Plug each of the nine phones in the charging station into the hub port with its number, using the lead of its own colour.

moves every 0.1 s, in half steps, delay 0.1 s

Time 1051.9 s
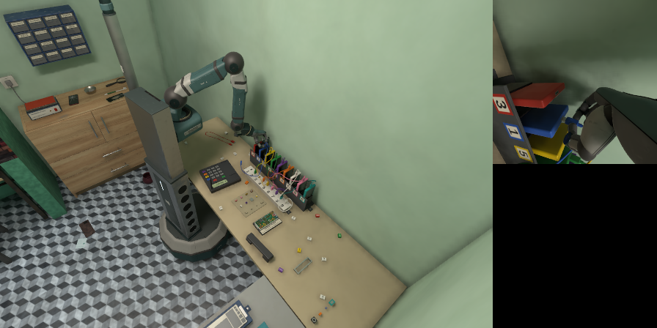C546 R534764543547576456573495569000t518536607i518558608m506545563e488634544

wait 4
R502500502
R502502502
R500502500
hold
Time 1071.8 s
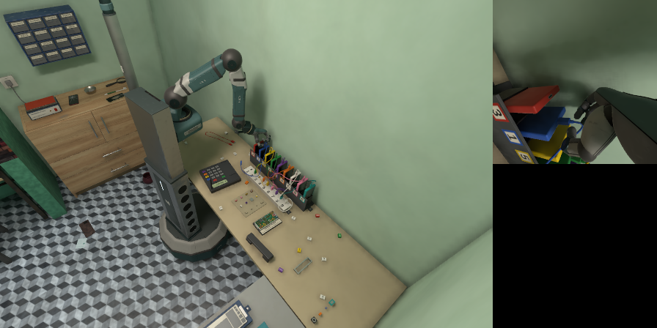C546 R533762544541581459576495565009t518530606i518565608m506543575e485631544

R489492507500498500500m500500499
R490494505500498500500
hold
hold
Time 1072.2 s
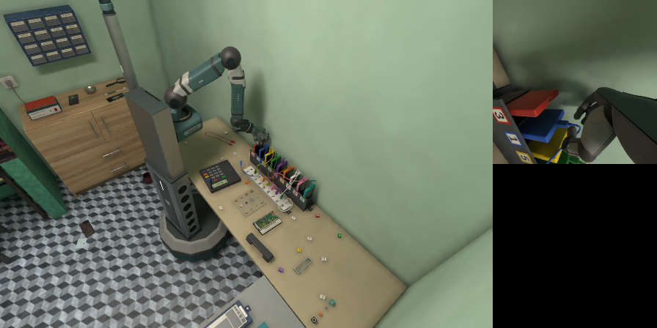C546 R531760546542581459575494566008t518530606i518564608m506543574e484629545

R500500500
hold
R498496502t500497500i500503500
R491470507500498500500
R481440512498496502500t500497500
R462422504497498514500
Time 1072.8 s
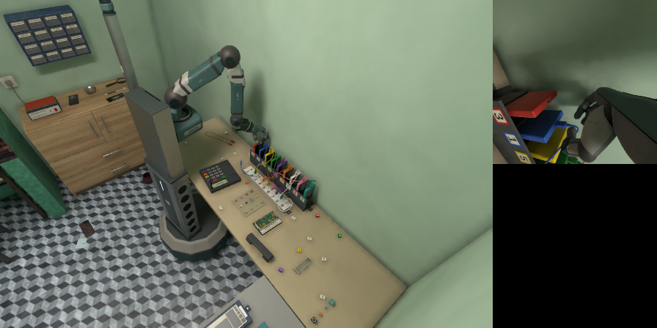C546 R531757546542581460574495567011t517528606i518566608m506543574e482626545

R443420492499502526500
R425438478502510536500
R418470470506520540500
R435528475519532528500
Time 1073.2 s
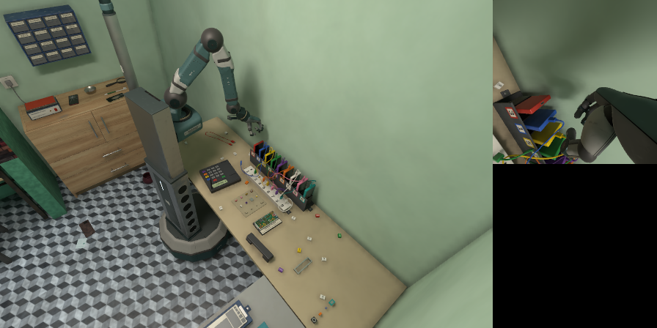C546 R518742545527587459575507565013t518527606i518566608m506543574e463607543

R458582482528546513500
R470608487533552505500
R473610491532552501500
R469608491532550499500
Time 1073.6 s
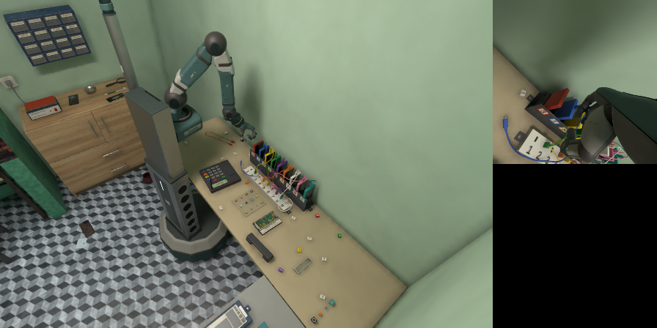C546 R507756542505596472591507541013t518527606i518566608m506543574e472614541

R469610491532550497500
R473610491532550497500
R473606491532548497500
R473592493528544497500
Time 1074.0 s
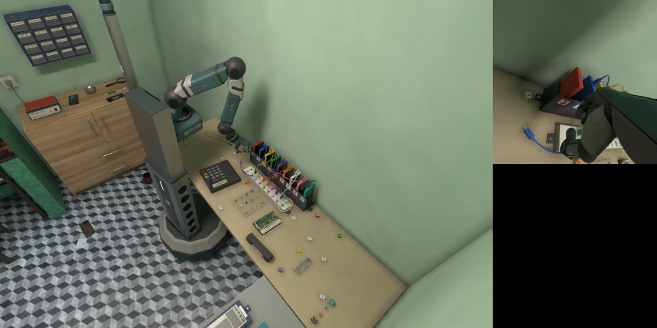C546 R500780541500600496600500505013t518527606i518566608m506543574e492641538

R477578494524536497500
R485556495518526498500
R489536495512518499500
R494520497506510499500
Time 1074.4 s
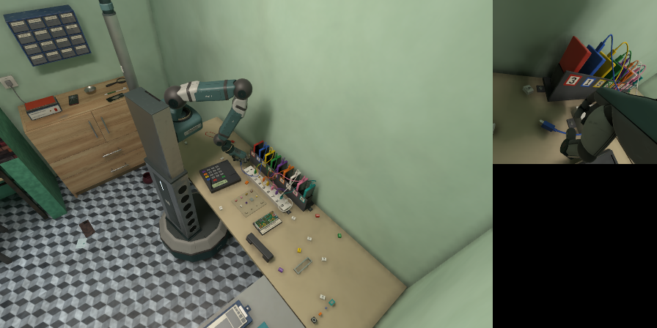C546 R495798541504599515597500476013t518527606i518566608m506543574e499666535

R498510498
hold
R500500500500500500500
R500500500
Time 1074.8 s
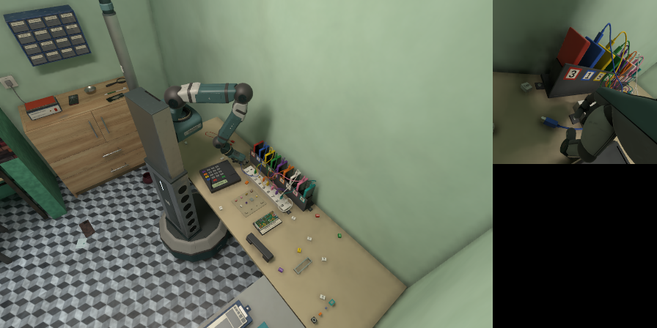C546 R495800541505598517596500473013t518527606i518566608m506543574e499668534

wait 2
R503512524494484501500t500502500
R505524548490470501500t500503499i500496498m500500499
R507530546490472501500t500502500i500498500m500501500
R503532532494480501500t500504499i500496499m500500499
